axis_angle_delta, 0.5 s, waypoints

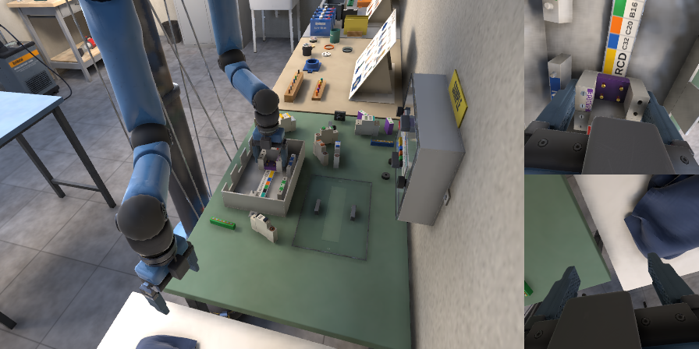R 361 -528 132, 0 0 -100, 0 -100 0, 94. L 316 12 46, 0 0 -100, -99 -17 0, 84. Base. Camera 719 -727 738, -38 64 -67, 89 45 -8

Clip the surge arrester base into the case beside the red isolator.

right position: 0.0 0.0 0.0
left position: 0.0 0.0 -1.7; rotation: -0.43 -0.90 -0.11 0.1; gripper: 7.3
base: 0.0 0.0 0.0
